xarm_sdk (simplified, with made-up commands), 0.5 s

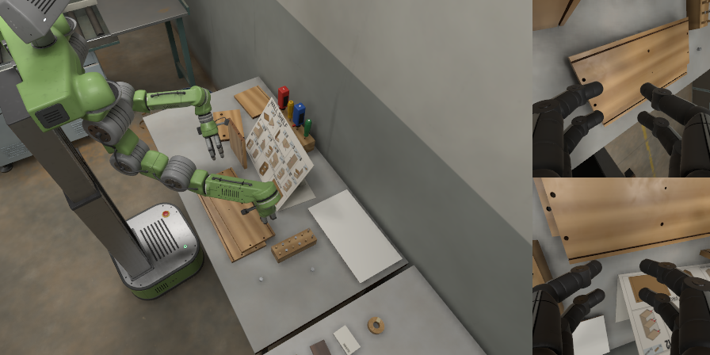R 432 -496 154, 14 30 -94, 11 94 31, 40, tips 18 -28 147, 18 28 147, -18 28 147, -18 -28 146. L 420 -165 172, -8 -56 -83, -35 -76 55, 39, tips 18 28 147, 18 -28 147, -18 -28 146, -18 28 147. Base. Camera 41 -1090 1389, 32 47 -82, 82 -57 0
right.set_servo_cartesian([431.6, -495.8, 154.0, 161.6, 5.6, 171.3])
right.set_gripper_position(270)
right.move_thumb(18.4, -28.1, 146.8)
right.move_index(18.4, 28.0, 146.7)
right.move_middle(-18.4, 28.1, 146.7)
right.move_ring(-18.4, -27.8, 146.5)
left.set_servo_cartesian([419.7, -164.7, 172.1, 146.6, -7.6, -19.8])
left.set_gripper_position(266)
left.move_thumb(18.4, 27.8, 146.7)
left.move_index(18.4, -27.7, 146.8)
left.move_middle(-18.4, -28.3, 146.3)
left.move_ring(-18.4, 27.7, 146.6)
base.move(0.0, 0.0, 0.0)

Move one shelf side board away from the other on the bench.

right.set_servo_cartesian([385.3, -531.3, 93.0, 159.0, 1.8, 174.3])
right.set_gripper_position(271)
right.move_thumb(18.4, -28.2, 146.8)
right.move_index(18.4, 28.1, 146.6)
right.move_middle(-18.4, 28.2, 146.6)
right.move_ring(-18.4, -27.9, 146.4)
left.set_servo_cartesian([403.7, -159.0, 103.7, 140.1, -2.3, -7.7])
left.set_gripper_position(268)
left.move_thumb(18.4, 28.5, 146.6)
left.move_index(18.4, -27.8, 146.8)
left.move_middle(-18.4, -28.4, 146.2)
left.move_ring(-18.4, 28.5, 146.5)
base.move(0.1, -0.2, 0.0)
